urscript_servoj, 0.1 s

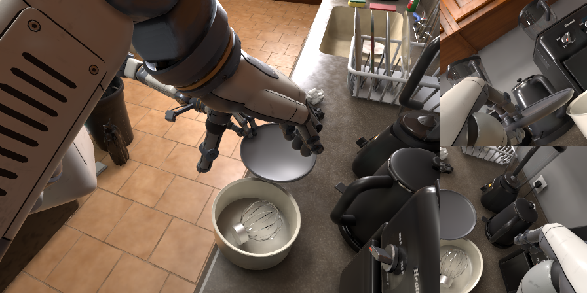R joints 21 108 23 120 -73 86 -145, 335 -290 363, 0 0 -100, 100 0 0, 96, tips 15 -12 123, 21 106 124, 4 106 125, -13 107 122, -28 104 102. L joints 44 42 -71 102 32 10 24, 468 -50 134, 41 -73 -56, -29 47 -83, 2, tips 14 -40 124, 23 -56 125, 7 -58 126, -10 -43 56, -22 -42 51. Torso joints 653. Camera 221 -479 588, 26 65 -71, 92 -38 -2
servoj([0.3609, 1.8768, 0.3978, 2.0949, -1.2679, 1.5090, -2.5233]) # right
rq_move(0) # right
set_thumb([0.015, -0.012, 0.123]) # right
set_index([0.021, 0.106, 0.124]) # right
set_middle([0.004, 0.106, 0.125]) # right
set_ring([-0.013, 0.107, 0.122]) # right
set_little([-0.028, 0.104, 0.102]) # right
servoj([0.7702, 0.7351, -1.2317, 1.7803, 0.5606, 0.1774, 0.4215]) # left
rq_move(249) # left
set_thumb([0.014, -0.040, 0.124]) # left
set_index([0.023, -0.056, 0.125]) # left
set_middle([0.007, -0.058, 0.126]) # left
set_ring([-0.010, -0.043, 0.056]) # left
set_little([-0.022, -0.042, 0.051]) # left
set_torso([0.653])

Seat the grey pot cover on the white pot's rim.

servoj([0.9224, 0.6989, -1.4302, 1.7373, 0.5255, 0.2853, 0.5197]) # left
rq_move(255) # left
set_thumb([0.018, -0.057, 0.117]) # left
set_index([0.021, -0.046, 0.121]) # left
set_middle([0.006, -0.048, 0.121]) # left
